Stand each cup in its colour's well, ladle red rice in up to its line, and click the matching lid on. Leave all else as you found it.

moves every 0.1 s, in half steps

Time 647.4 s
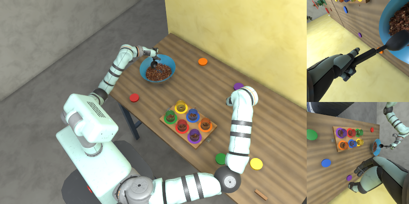C556 R560737396560576524426542552026t513520604i517559605m504559605e531723313 L467758517542534585412490547000t555420566i519466551m504465546e384778450

L432498610489478491500e493474520
L448498581492482494500
L466500550494488498500
L484498523
L496496505500498500500
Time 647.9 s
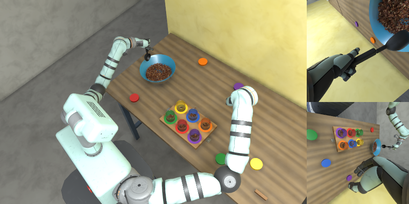C556 R560737396560576524426542552026t513520604i517559605m504559605e531723313 L456758533534537586407496538000t555420566i519466551m504465546e382772454

L500496497500498500500
hold
hold
hold
hold
hold
hold
L500496497
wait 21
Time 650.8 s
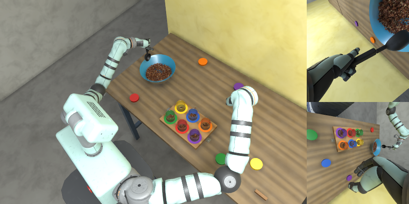C556 R560737396560576524426542552026t513520604i517559605m504559605e531723313 L456758533533537587407496537000t555420566i519466551m504465546e382772454

L512498486
L526504475
L533522470
L530542470
L522558477503500500500
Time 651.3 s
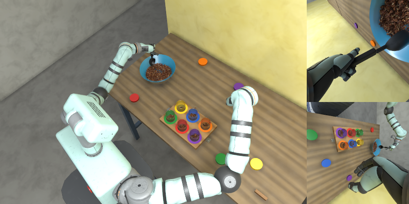C556 R560737396560577524426542552026t513520604i517559605m504559605e531723313 L464766527533537587407496537000t555420566i519466551m504465546e384776450

L512568486e510532472
L509564489e510528475
L512550486e509520479
L517534483e513514485
L522520477497500497500e517510486
